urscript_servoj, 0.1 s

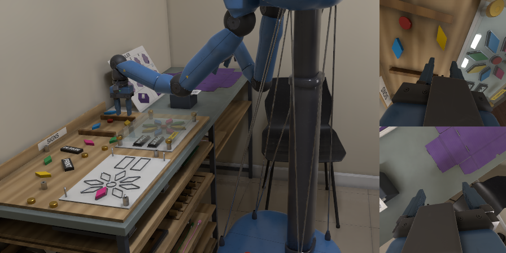R joints 35 7 128 0 -105 -20, 442 -469 971, 41 -28 -87, -29 -94 17, 94. L joints -4 39 71 0 -109 -77, 647 178 909, 0 0 -100, -99 -16 0, 41. Torso joints 658. Base. Camera -469 1747 1533, 42 -84 -35, -90 -43 -5
servoj([0.6150, 0.1189, 2.2399, 0.0081, -1.8373, -0.3519]) # right
rq_move(0) # right
servoj([-0.0659, 0.6768, 1.2324, -0.0004, -1.9066, -1.3401]) # left
rq_move(143) # left
set_torso([0.658])
set_base([0.000, 0.000, 0.0000])

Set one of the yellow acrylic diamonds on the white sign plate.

servoj([0.6143, 0.1189, 2.2414, 0.0076, -1.8391, -0.3517]) # right
servoj([-0.1225, 0.7409, 1.0720, 0.0008, -1.8139, -1.3055]) # left
set_base([0.000, 0.000, 0.0003])
